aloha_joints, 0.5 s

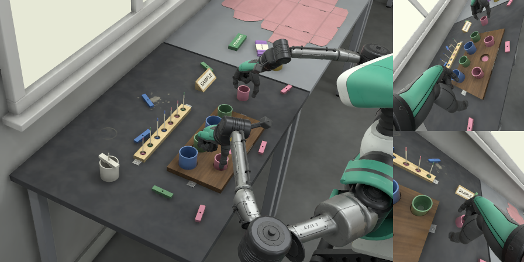R joints 86 66 -66 110 55 -78 56, 584 -287 85, 0 1 -100, 97 -22 0, 39, tips 15 10 124, 15 84 126, 6 44 74, -10 40 66, -21 39 59. L joints 112 62 -86 121 86 -62 22, 501 122 137, 0 0 -100, -76 65 0, 37, tips 15 -11 124, 15 -82 126, 6 -44 74, -10 -40 66, -22 -39 60. Torso joints 156. Base. Camera 88 1191 1191, 31 -70 -65, -89 -46 7
[1.948, 1.086, -1.509, 2.109, 1.493, -1.082, 0.375, 0.38, 0.015, -0.011, 0.124, 0.015, -0.082, 0.126, 0.006, -0.044, 0.074, -0.010, -0.040, 0.066, -0.022, -0.039, 0.060, 1.494, 1.148, -1.153, 1.923, 0.963, -1.355, 0.983, 0.41, 0.015, 0.010, 0.124, 0.015, 0.084, 0.126, 0.006, 0.044, 0.074, -0.010, 0.040, 0.066, -0.021, 0.039, 0.059, 0.156, 0.000, 0.000, 0.000]

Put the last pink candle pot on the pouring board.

[1.948, 1.086, -1.509, 2.109, 1.493, -1.082, 0.376, 0.38, 0.015, -0.011, 0.124, 0.015, -0.082, 0.126, 0.006, -0.044, 0.075, -0.010, -0.040, 0.066, -0.022, -0.039, 0.060, 1.443, 1.197, -1.135, 1.758, 1.024, -1.186, 0.772, 0.41, 0.014, 0.010, 0.124, 0.015, 0.084, 0.126, 0.006, 0.044, 0.074, -0.010, 0.040, 0.066, -0.021, 0.039, 0.059, 0.156, 0.000, 0.000, 0.000]
